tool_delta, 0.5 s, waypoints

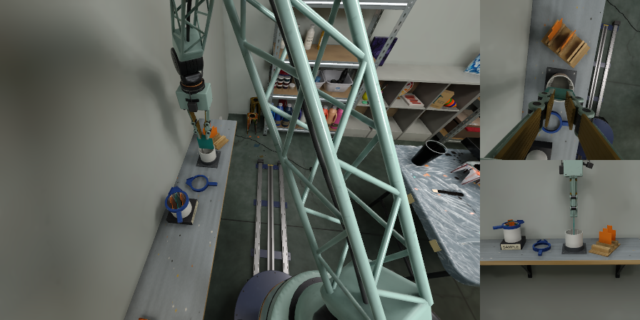R -177 607 643, 0 100 0, 100 0 -10, 25. Camera 802, 0 78 62, 100 0 0

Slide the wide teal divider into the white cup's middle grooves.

R500500557500500500492
